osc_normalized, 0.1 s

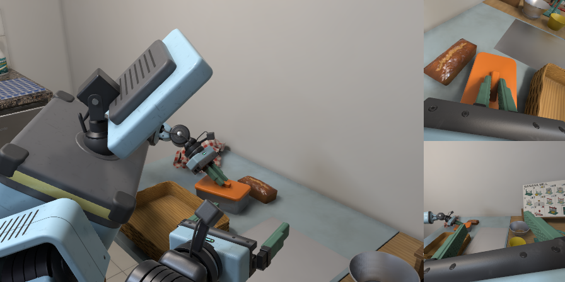R 395 -264 425, 56 83 -7, 83 -56 6, 110. L 396 454 89, 68 -42 -61, -53 -85 0, 15. Base. Camera 327 -813 809, 2 91 -41, 100 -2 0

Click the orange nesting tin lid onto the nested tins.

[0.000, 0.000, 0.000, 0.000, 0.000, 0.000, -1.00, 0.000, 0.000, 0.019, 0.000, 0.000, 0.000, 1.00, 0.000, 0.000, 0.000]
